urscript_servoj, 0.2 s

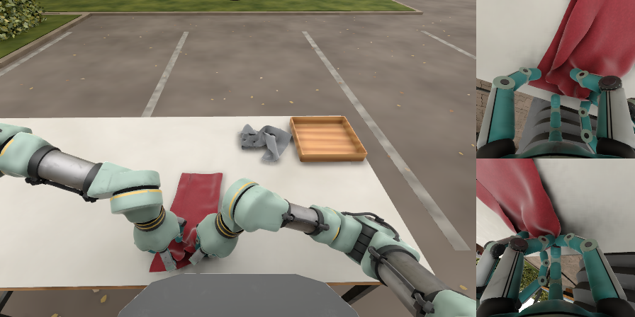R joints 47 13 -68 122 89 -109 -78, 332 94 846, 0 47 -88, -91 -37 -20, 2, tips 0 -10 144, 6 4 143, -8 5 144. L joints 96 40 -120 136 -130 81 41, 335 174 849, 0 0 -100, 83 -55 0, 54, tips 0 35 147, 30 -17 147, -30 -18 146. Torso joints 360. Base. Head 0 45. Camera 107 1 1397, 71 0 -71, 0 -100 0
servoj([0.8120, 0.2321, -1.1877, 2.1331, 1.5605, -1.8955, -1.3694]) # right
rq_move(251) # right
set_thumb([0.000, -0.010, 0.144]) # right
set_index([0.006, 0.004, 0.143]) # right
set_middle([-0.008, 0.005, 0.144]) # right
servoj([1.6692, 0.6937, -2.1025, 2.3690, -2.2738, 1.4101, 0.7233]) # left
rq_move(159) # left
set_thumb([0.000, 0.035, 0.147]) # left
set_index([0.030, -0.017, 0.147]) # left
set_middle([-0.030, -0.018, 0.146]) # left
set_torso([0.360])
set_base([0.000, 0.000, 0.0000])
set_head([0.0017, 0.7840])

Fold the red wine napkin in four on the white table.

rq_move(255) # right
set_thumb([0.000, -0.001, 0.139]) # right
set_index([-0.004, -0.002, 0.137]) # right
set_middle([0.004, -0.002, 0.136]) # right
servoj([1.6845, 0.7069, -2.0766, 2.3765, -2.2493, 1.4431, 0.7807]) # left
rq_move(158) # left
set_middle([-0.030, -0.017, 0.146]) # left
set_head([0.0031, 0.7838])
